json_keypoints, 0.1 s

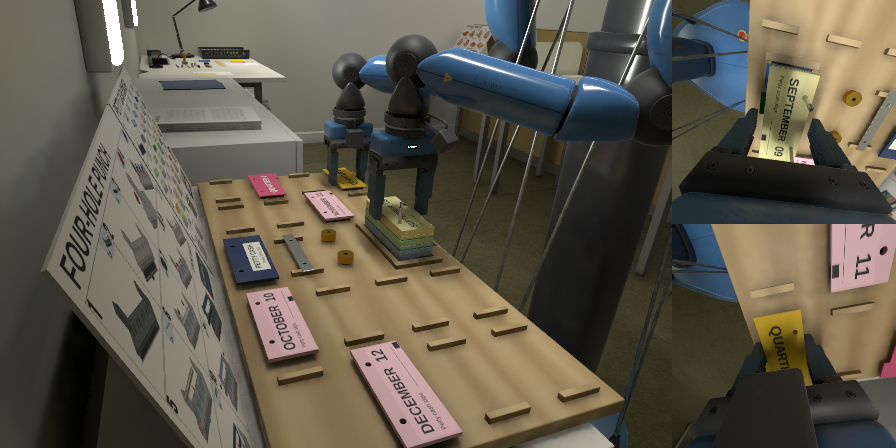R 294 -296 33, 0 1 -100, 100 0 0, 55. L 320 0 82, 0 0 -100, 100 0 0, 71. Base. Camera 667 635 372, -32 -85 -41, -94 34 3
{"right": {"points": [293.5, -297.2, 153.0, 256.0, -296.5, 33.0, 331.0, -296.4, 33.0]}, "left": {"points": [319.8, 0.6, 201.8, 365.4, 0.3, 81.8, 274.3, 0.7, 81.7]}, "base": [0.0, 0.0, 0.000]}

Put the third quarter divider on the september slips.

{"right": {"points": [293.6, -297.3, 162.8, 259.1, -296.5, 42.8, 328.1, -296.4, 42.8]}, "left": {"points": [319.8, 0.5, 209.5, 365.5, 0.2, 89.6, 274.4, 0.7, 89.5]}, "base": [0.0, 0.1, 0.000]}
